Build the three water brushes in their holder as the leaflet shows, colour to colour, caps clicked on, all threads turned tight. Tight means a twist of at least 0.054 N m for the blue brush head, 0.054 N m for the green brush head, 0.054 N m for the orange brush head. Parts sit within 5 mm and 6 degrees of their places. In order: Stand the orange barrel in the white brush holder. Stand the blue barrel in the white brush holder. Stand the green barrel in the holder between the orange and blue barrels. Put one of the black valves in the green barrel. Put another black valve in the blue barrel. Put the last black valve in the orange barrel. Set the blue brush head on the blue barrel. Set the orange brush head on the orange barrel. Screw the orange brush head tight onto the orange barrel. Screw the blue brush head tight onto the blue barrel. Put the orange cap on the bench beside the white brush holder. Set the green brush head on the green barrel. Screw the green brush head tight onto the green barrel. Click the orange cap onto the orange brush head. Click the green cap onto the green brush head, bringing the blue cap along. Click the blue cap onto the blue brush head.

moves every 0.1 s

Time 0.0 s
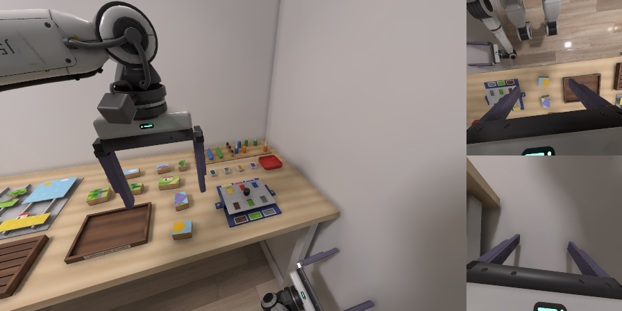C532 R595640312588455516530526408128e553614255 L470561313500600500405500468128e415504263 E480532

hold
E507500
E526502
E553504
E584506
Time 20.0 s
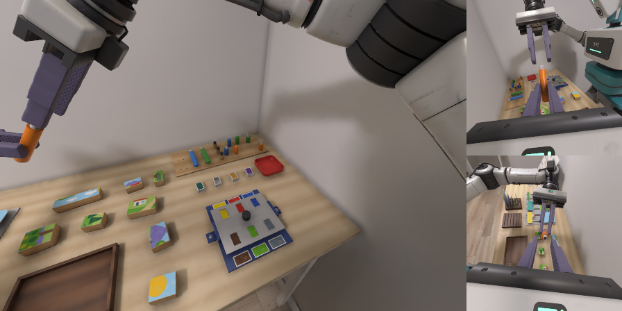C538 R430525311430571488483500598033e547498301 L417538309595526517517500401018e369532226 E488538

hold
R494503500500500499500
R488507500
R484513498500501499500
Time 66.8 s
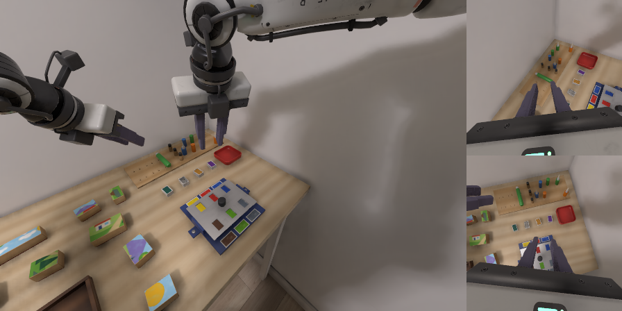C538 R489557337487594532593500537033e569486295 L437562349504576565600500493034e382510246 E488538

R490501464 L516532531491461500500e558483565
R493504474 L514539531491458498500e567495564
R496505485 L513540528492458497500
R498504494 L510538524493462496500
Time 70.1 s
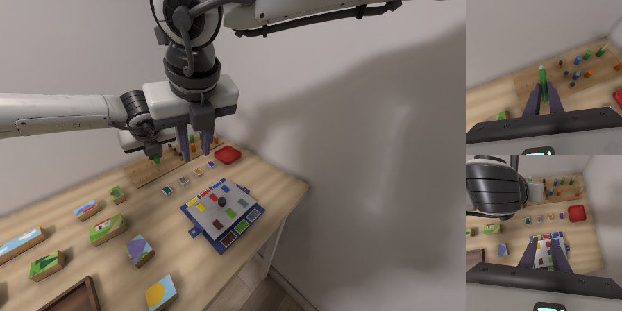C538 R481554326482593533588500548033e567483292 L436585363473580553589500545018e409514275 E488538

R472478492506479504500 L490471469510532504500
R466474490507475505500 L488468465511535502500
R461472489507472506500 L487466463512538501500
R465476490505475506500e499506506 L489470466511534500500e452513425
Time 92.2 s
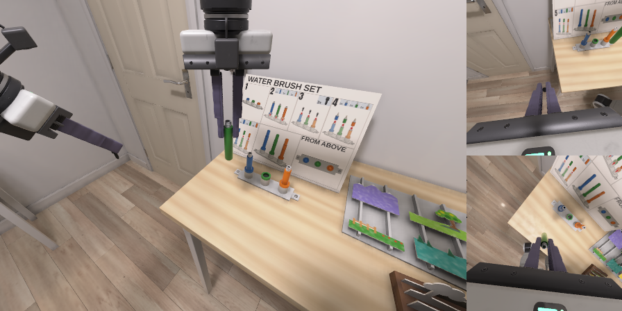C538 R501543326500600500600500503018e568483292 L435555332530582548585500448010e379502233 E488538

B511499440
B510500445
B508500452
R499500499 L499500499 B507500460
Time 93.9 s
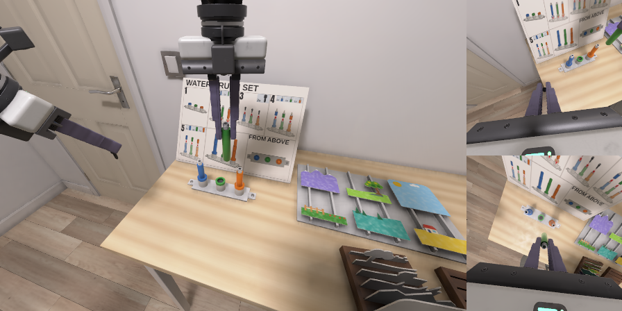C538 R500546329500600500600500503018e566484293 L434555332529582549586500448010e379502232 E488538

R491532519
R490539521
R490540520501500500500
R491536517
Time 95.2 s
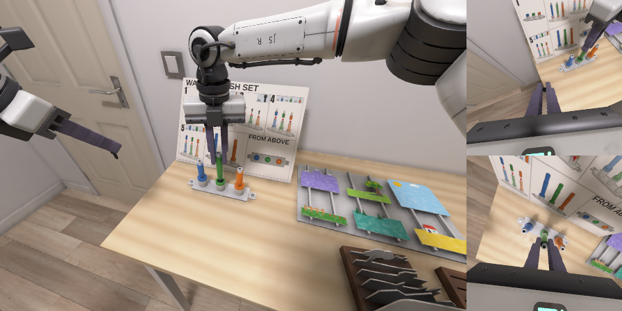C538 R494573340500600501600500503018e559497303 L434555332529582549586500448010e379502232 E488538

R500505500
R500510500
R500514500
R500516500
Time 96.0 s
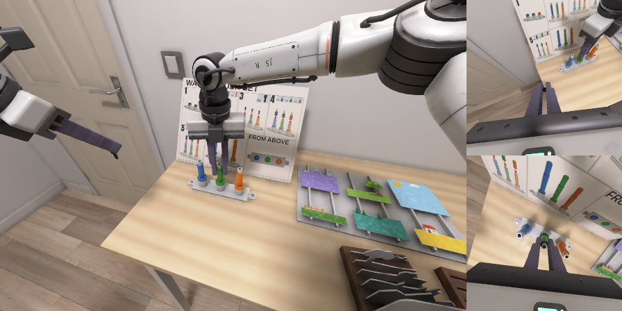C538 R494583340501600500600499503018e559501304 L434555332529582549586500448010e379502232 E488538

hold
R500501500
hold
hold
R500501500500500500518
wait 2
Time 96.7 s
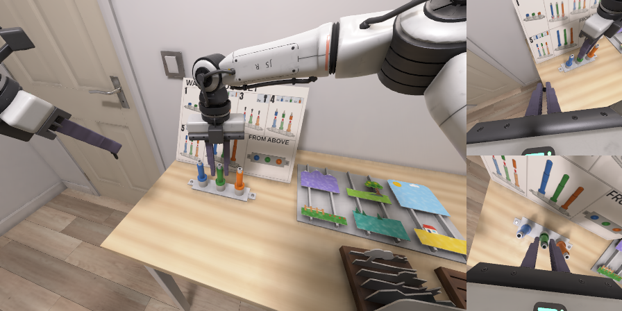C538 R494583340500600501600499503026e559501304 L434555332529582549586500448010e379502232 E488538

hold
hold
hold
R500496500 L503499501
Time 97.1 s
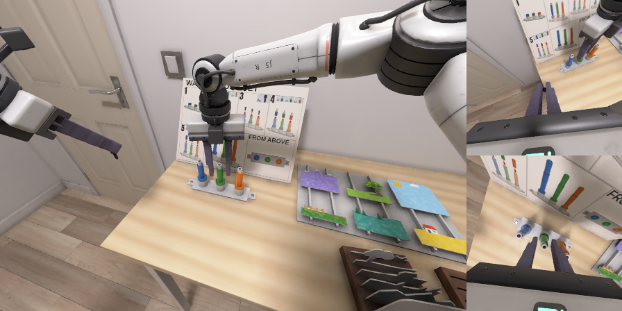C538 R494583340501600501600499503036e559501304 L434555332529582549586500448010e379502232 E488538

R500489500 L509498502
R500482500 L520499503
R500477500 L534500505
R505474505503498500497 L543502507
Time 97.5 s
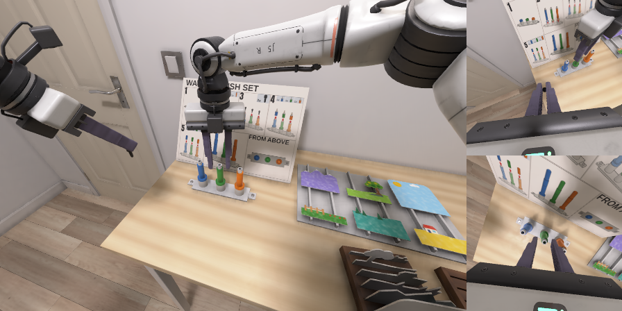C538 R494575340500600501600500503036e559498303 L445554333529582549586500448010e382499237 E488538

R515474512509495501500 L547504508e524482524
R524473520515492502500 L548505508e527482525
R530471525518489502500 L548505507e528485525
R533471528519488503500 L548506507e530487525
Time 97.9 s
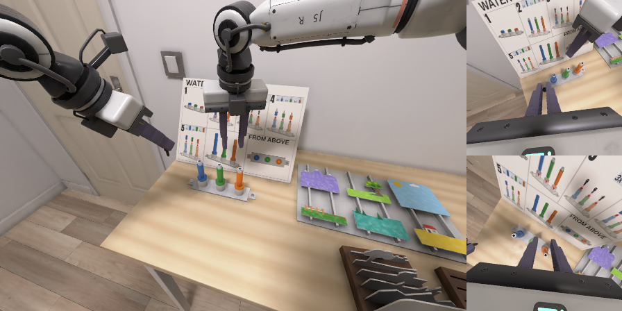C538 R503564347497598520599500515033e571491298 L464556336529582549586500448010e394491248 E488538

R534472529519489504500 L547507508e532489525
R534474530519489505500 L548507509500501500500e534490524
R533475529518489505500 L548508508
R529481525515491504500 L543509507
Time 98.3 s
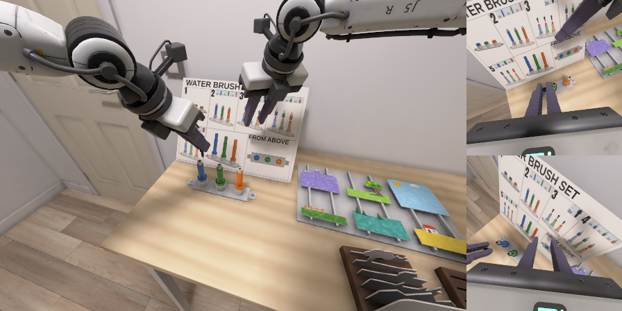C538 R518553360484588546595500532033e593490291 L485560340529583548585500448010e410487259 E488538

R521489518510494503500 L535509506
R511495510506497502500 L523510504
L510512502
L501511500
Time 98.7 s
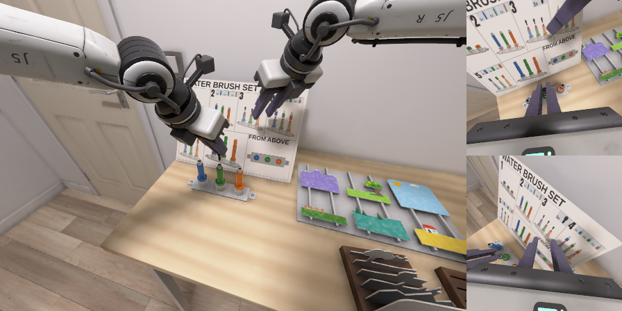C538 R524549365479582553593500537033e601493288 L495565342529582548585500448010e419487265 E488538

R499500500500500500500 L499508500
L499504500
L500502500
hold
hold
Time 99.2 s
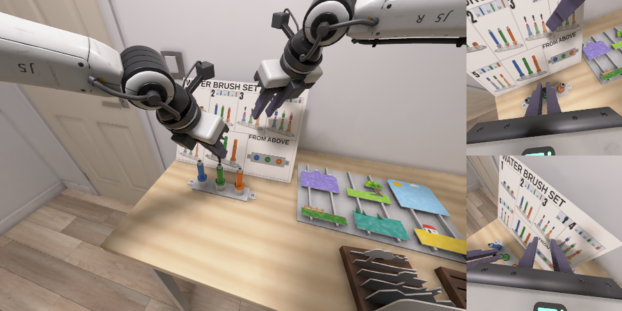C538 R524549365478582554593500537033e601493288 L495567342530582548585500448010e419488265 E488538

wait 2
L499501500
L499503500
L499506500
L500509500
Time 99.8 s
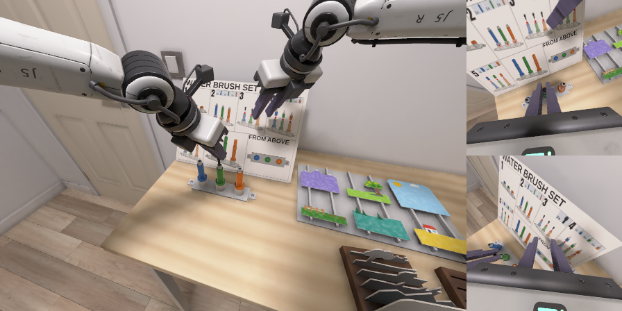C538 R524550365479582553593500537033e601493288 L495569342530582548585500448010e419488265 E488538

L500511499
L500512499
L500513500
L500512500
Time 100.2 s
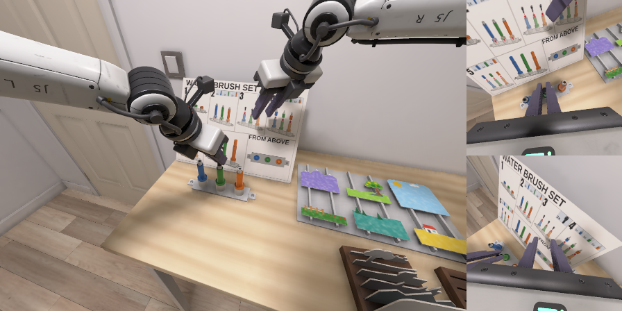C538 R524549365479582553593500537033e601493288 L495572342530582549585500448010e420489267 E488538

hold
L499504499
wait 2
L500500500500500500500
hold
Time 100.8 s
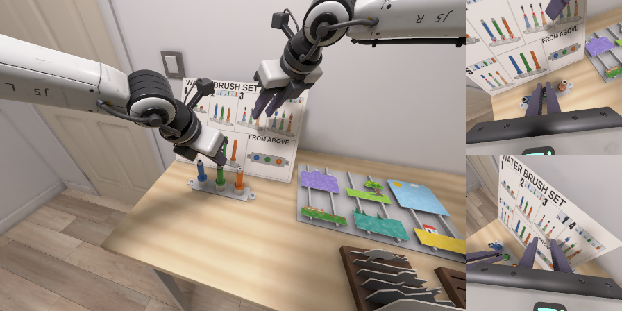C538 R524550365479582553593500537033e601493288 L495573341530582549585500448010e419489267 E488538

hold
hold
L500500501500500500515
hold
hold
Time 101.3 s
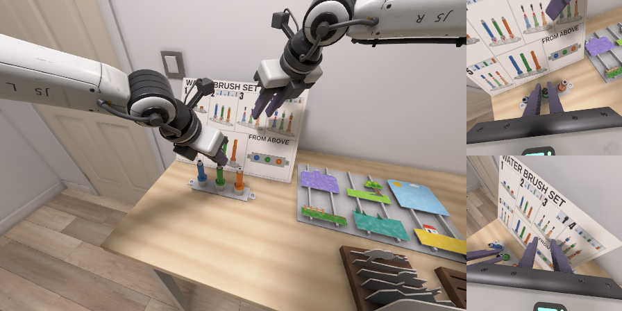C538 R524549365479582553593500537033e601493288 L495573342530582549585500448025e419489267 E488538

hold
R497500500 L500498499
R490499501501500501500 L498493497
R479499503503500501500 L492488495500501500509
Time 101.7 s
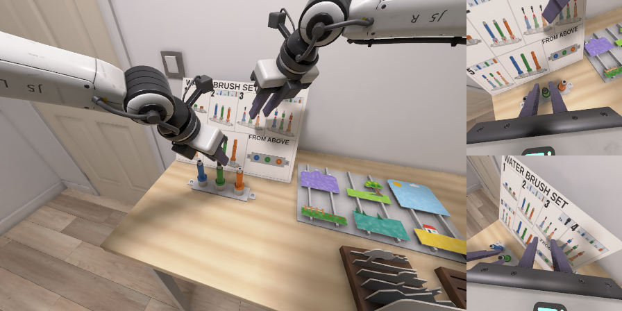C538 R521549366478581554593501537033e600493288 L494571341530582549585500447034e419489266 E488538

R464502505505500502500 L480486494502503498500
R453506506506500502500 L467487494505505496500
R448508507507500503500 L456488493507507496500
R447508507507500503500e458494512 L452489493507508495500
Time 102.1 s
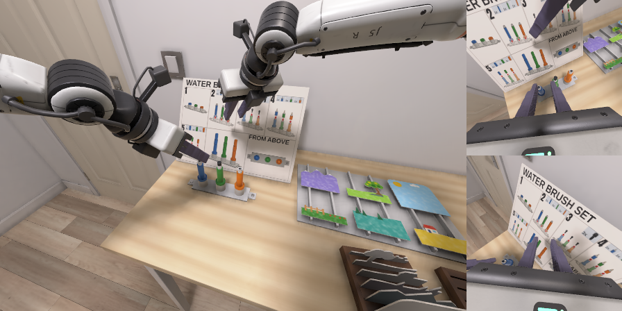C538 R501552368475575561593500537033e587491294 L479565338538576552580500440034e402491257 E488538

R447509507507500503500e455496510 L451490493506508495500
R448511507508500503500 L451491493506508494500
R450512506507500503500 L452494493506508494500
R456512505506499503500 L457496495506507495500
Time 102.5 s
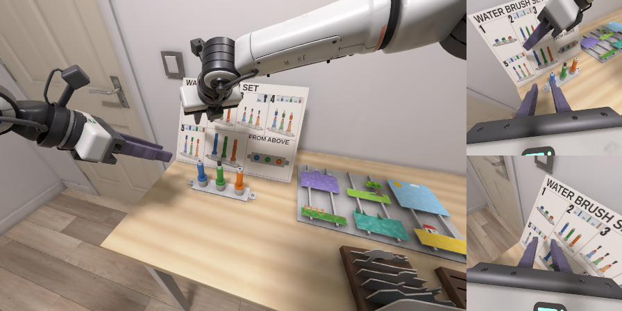C538 R478557371473567569593500537033e567491299 L458562335551567554573499431034e380508241 E488538

R469510504505499502500 L469499497504505497500
R483507503503500502500 L483501498502503499500
R494503502 L494501499
hold
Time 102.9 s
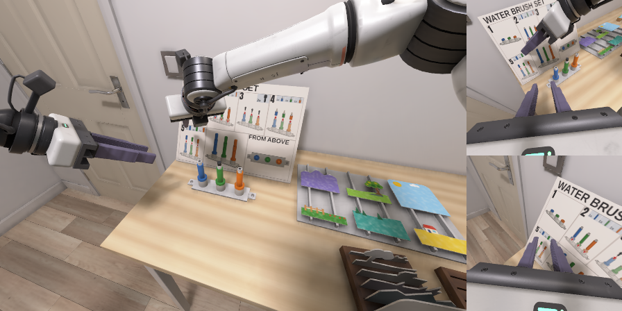C538 R472559372471564571593501537033e559494300 L451562334555564554570500429034e374516234 E488538

R500500500 L500500500500500500500
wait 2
B500500501
B499500506
B497500514
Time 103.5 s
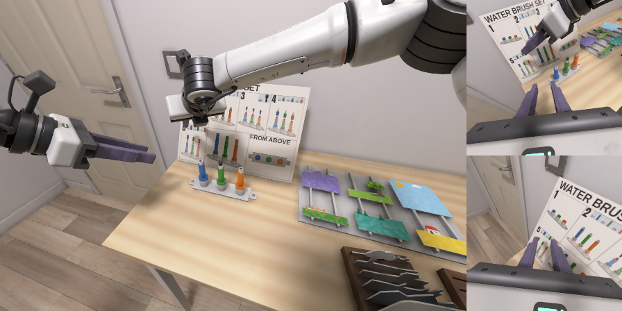C538 R471559372471564571593501537033e559494300 L451562334555564554570500429034e374516235 E488538

L500500500 B496500523
B495500531
R499500500 L499500500 B493500539
B492500547
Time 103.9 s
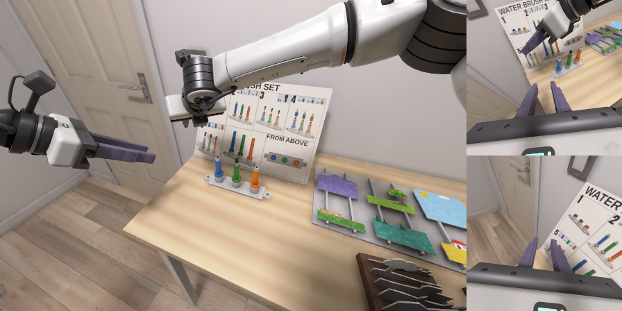C538 R471559372471564571593501537033e560494300 L451562334555564554570500429034e375516237 E488538

B491499554
R499500499 B490499559
L500500499 B489499564
B488499570
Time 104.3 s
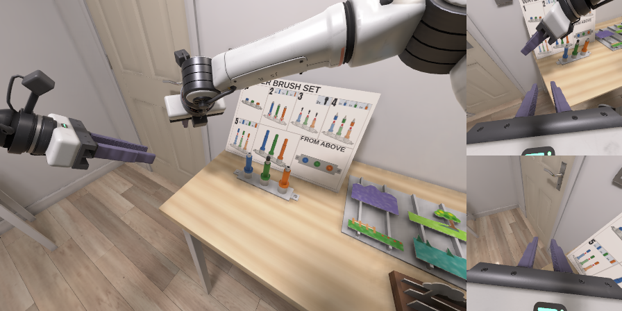C538 R471559372471564571593501537033e561494300 L451562334555564554570500429034e375516238 E488538

B487499574
R500499500501499500500 L500500500 B486499577
R500499500 B486499580
R500500500500500500500 B486499582
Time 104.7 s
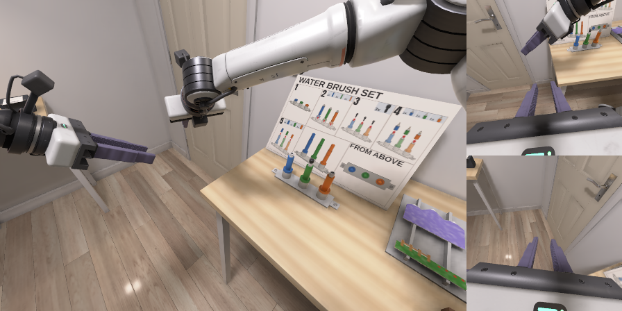C538 R471559372471564571593500538033e561494299 L451562334555564554570500429034e375516239 E488538

B486499582
B486499581
L500500500 B487499580
B487499578
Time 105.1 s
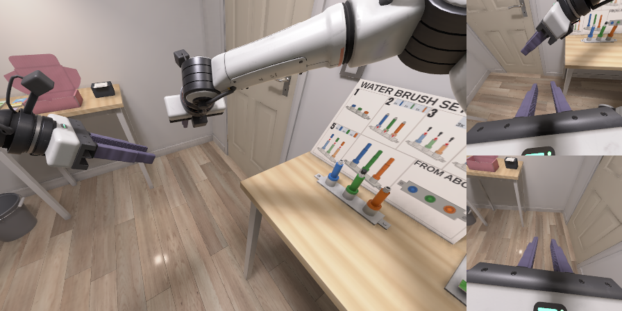C538 R471559372471564571593500537033e561494300 L451562334555564554570500429034e375516238 E488538

R500500500 B487499576
B487499572
B488499567
B490500562
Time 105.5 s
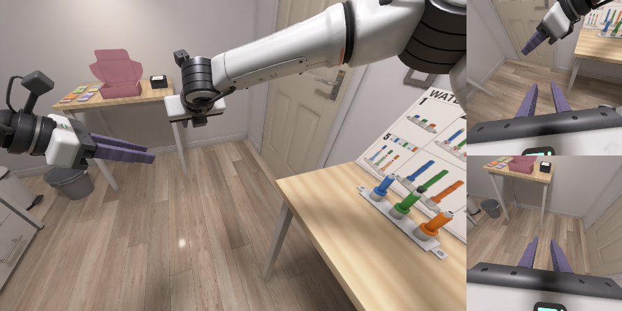C538 R471559372471564571593500537033e558494300 L451562334555564554570500429034e374516234 E488538

R501500500 B491500556
B492500550
L501500500 B493499542
B494499535
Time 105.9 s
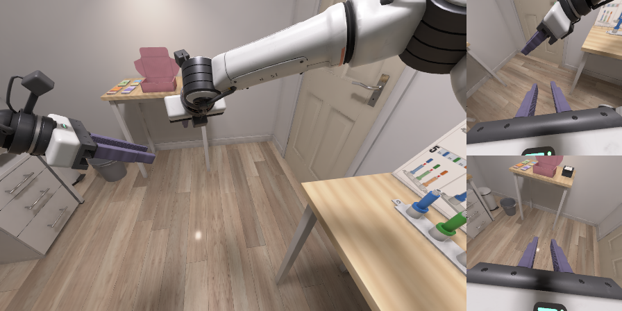C538 R471559372471564571593500537033e559494300 L451562334555564554570500429034e374516236 E488538

R501500501 B495500527
R501500501 L501500501 B496501519
B498500510
R502501500 B498500503
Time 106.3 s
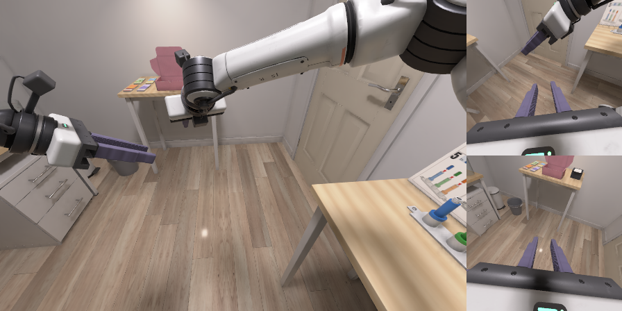C538 R471559372471564571593500538033e559494300 L451562334555564554570500429034e374516234 E488538

B495500500
L501500500 B488500499
B480500500
B472500500
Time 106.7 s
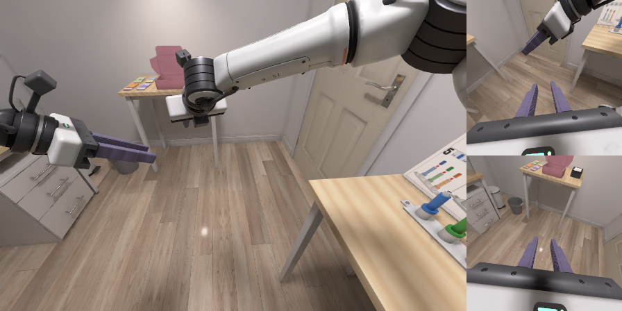C538 R472560372471564571593500538033e559494300 L451562334555564554570500429034e375516234 E488538

B466500500
B460500500
R500499500 B454500500
B449500500
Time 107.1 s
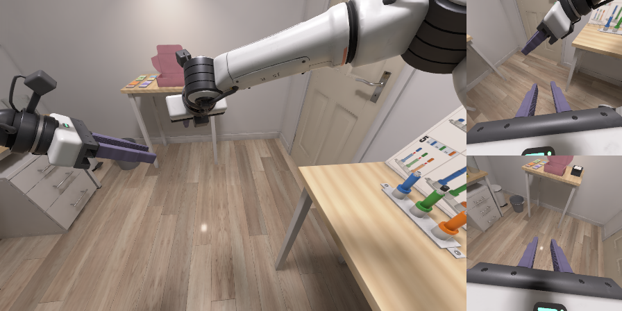C538 R472559372471564571593500538033e558494303 L451562334555564554570500429034e374516237 E488538

B445500500
B440500500
B436500500
B433500500
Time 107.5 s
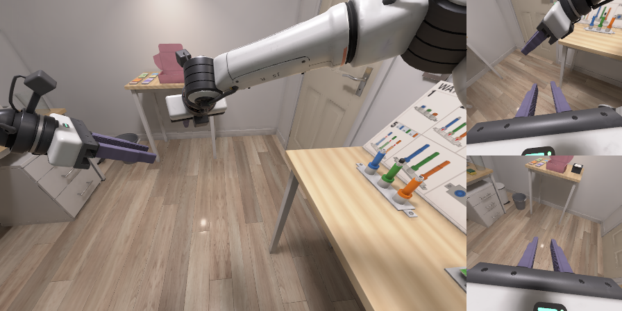C538 R472559372471564571593500538033e558494304 L451562334555564554570500429034e374516238 E488538

B431500500
B430500499
B429500499
B429500500
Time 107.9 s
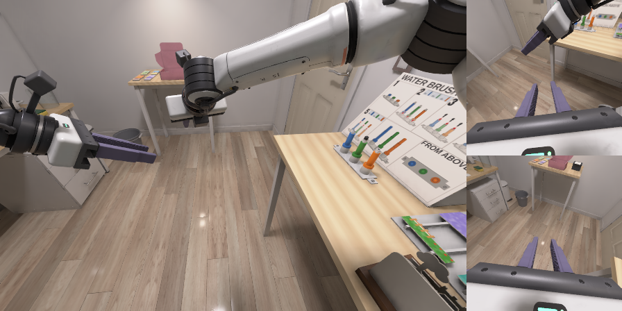C538 R472559372471564571593500538033e558494304 L451562334555564554570500429034e374516238 E488538

B429500500
B430500500
B432500500
B435500500
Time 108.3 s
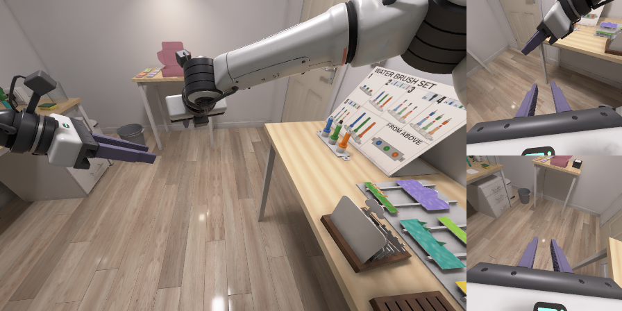C538 R472559372471564571593500538033e558494304 L451562334555564554570500429034e374516238 E488538

B438500500
B442500500
B446500500
B452500500
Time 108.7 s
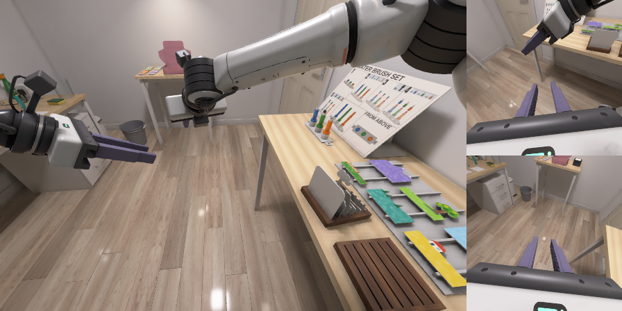C538 R472559372471564571593500538033e559494301 L451562334555564554570500429034e374516234 E488538

B457500500
B463500500
B469500499
B476500499
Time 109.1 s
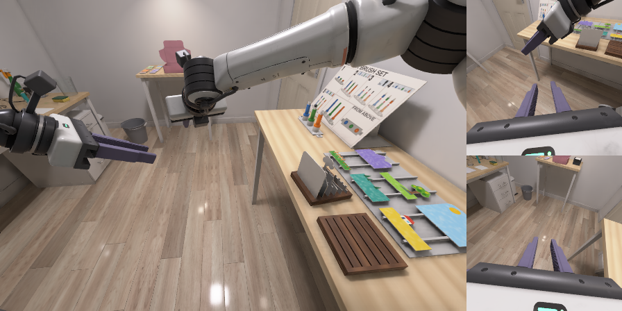C538 R472559372471564571593500538033e559494302 L451562334555564554570500429034e374516236 E488538

B483500500
B491500501
B497500500
B500500496
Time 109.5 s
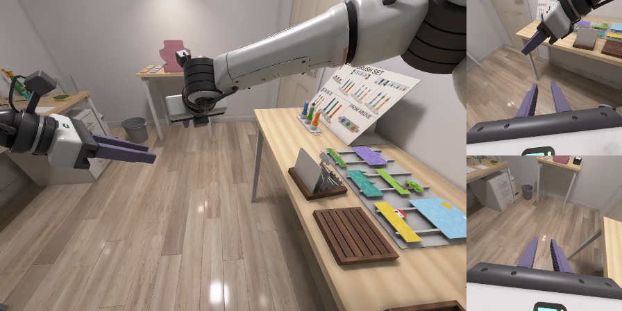C538 R472559372471564571593500538033e559494300 L451562334555564554570500429034e374516234 E488538

B500500491
B500500486
B500500481
B500500476
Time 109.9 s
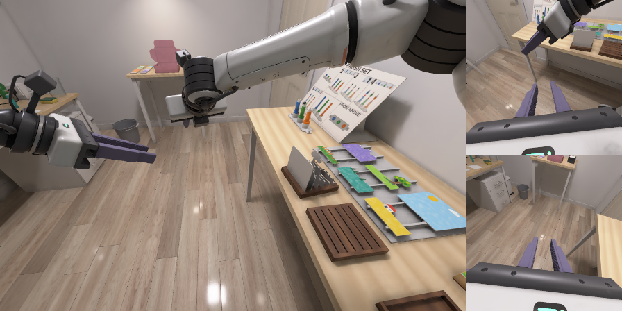C538 R472559372471564571593500538033e559494300 L451562334555564554570500429034e374516234 E488538

R501500500 B499500471
R501500500 L501500500 B499500466
B500500461
B500500457
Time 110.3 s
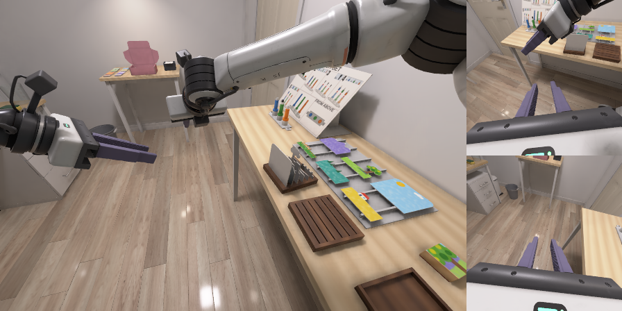C538 R472559372471564571593500538033e559494301 L452562334555564554570500429034e375516235 E488538

R501501501500501500500 B500500452
R501500500 B500500448
B500500444
B500500440
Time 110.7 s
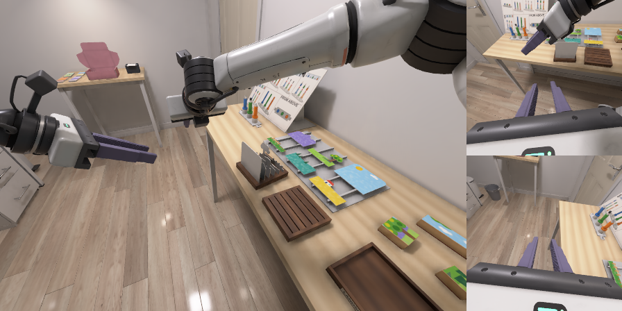C538 R472559372471564571593500537033e557494302 L452562334555564554570500429034e374515231 E488538

L501500500500501500500 B500500436
B500500433
R501500500 B500500429
B500500426
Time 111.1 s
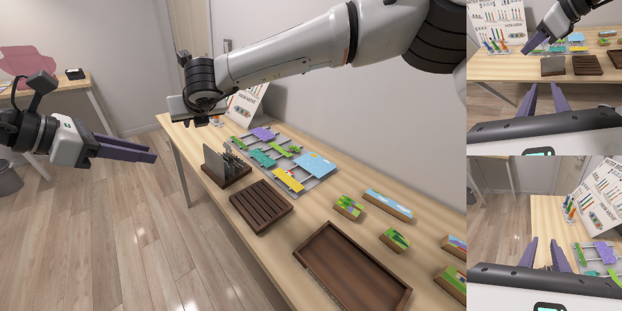C538 R472559372471564571593500537033e559494300 L452562334555564553569500428034e375516235 E488538

B500500424
B500500422
B500500420
B500500418
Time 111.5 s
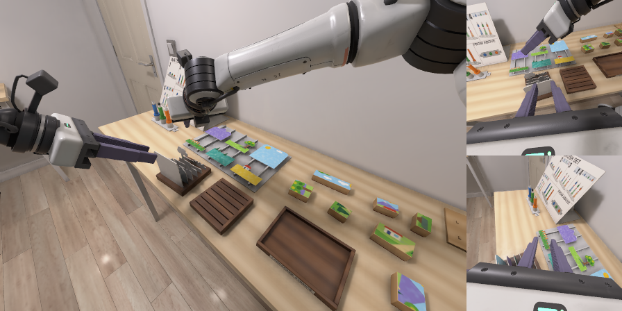C538 R472559372471564571593500537033e557494302 L452562334555564553569500428034e374516231 E488538

B500500417
B500500416
B500500415
B500500414
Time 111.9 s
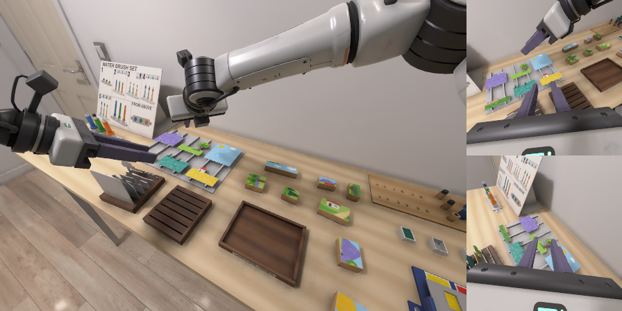C538 R472559372471564571593500537033e556494302 L452562334555564553569500428034e374516230 E488538

B500500414
B500500415
B500500415
B500500416
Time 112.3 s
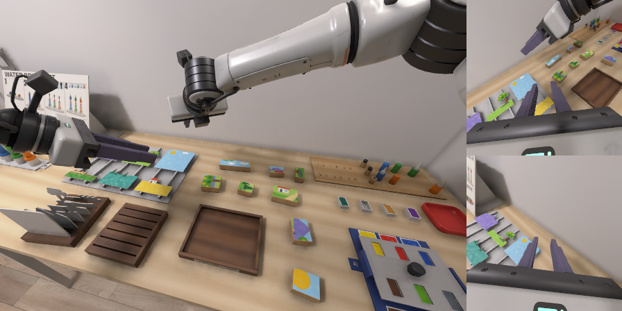C538 R472559372471564571593501537033e559494300 L452562334555564553569500428034e375516235 E488538

B500500417
B500500419
B500500420
B500500422
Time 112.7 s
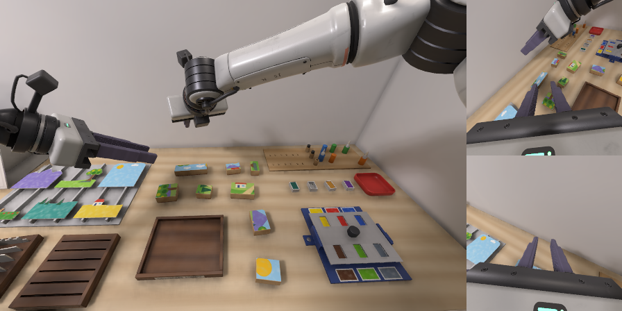C538 R472559372471564571593501537033e559494300 L452562334555564553569500428034e375516235 E488538

B500500425
B500500428
B500500431
B500500434
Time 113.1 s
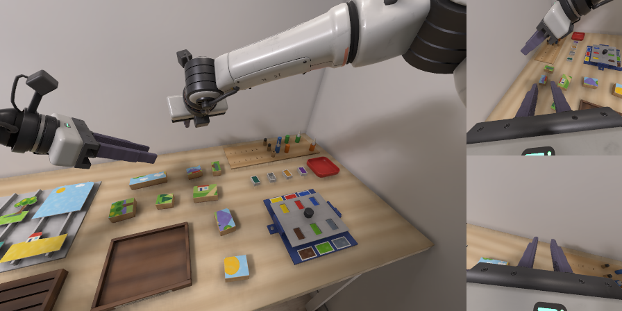C538 R472559372471564571593501537033e557494302 L452562334555564553569500428034e374516231 E488538

B500500437
B500500441
B500500445
R499500500 B500500449
